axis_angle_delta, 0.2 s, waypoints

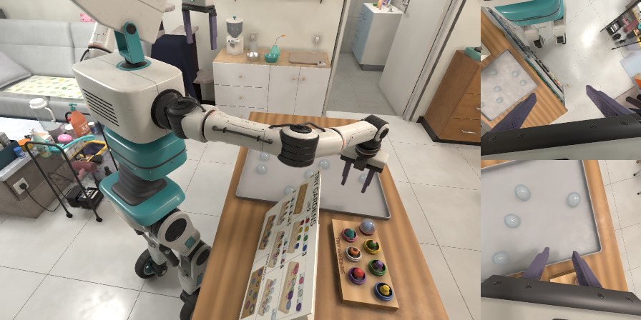R 436 -635 112, 13 1 -99, 10 -100 0, 59. L 431 89 468, 0 0 -100, 0 100 0, 128. Base. Camera -345 -760 781, 60 50 -63, 64 -77 0

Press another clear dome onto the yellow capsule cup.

right position: 3.5 3.9 -0.4; rotation: 0.00 0.00 -1.00 1.5
left position: 0.0 0.0 0.0
base: 0.0 0.0 0.0
